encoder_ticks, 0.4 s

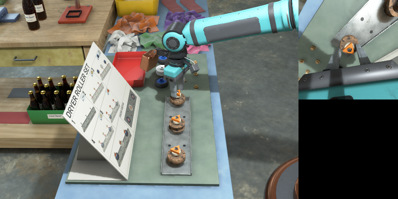R joints 5 3 105 0 72 15, 671 -51 85, 0 0 -100, 35 94 0, 43. Camera 453 1031 882, 23 -76 -60, -97 -24 -7
2102,2078,3240,2048,2872,2224,43

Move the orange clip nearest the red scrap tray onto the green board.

2103,2077,3240,2048,2873,2230,3
